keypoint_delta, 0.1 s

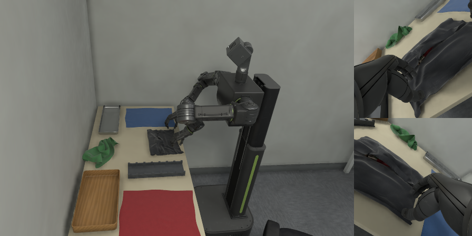R 37 1025 1543, -5 99 -14, -99 -8 -14, 34, tips 13 16 104, 17 62 105, 4 62 105, -11 62 102, -23 64 92. L 74 1024 1355, -8 100 5, 99 7 14, 33, tips 13 -16 105, 18 -62 106, 4 -62 106, -11 -62 103, -23 -64 91. Base. Camera 1069, 4 52 85, 100 -7 0

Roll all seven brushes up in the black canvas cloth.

R507514503500498499510501500t500504500i500499500m500499500r500499500l500499500 L513514490495500498514503501t500492499i499506499m500503499r500501500l500502500 B500500500
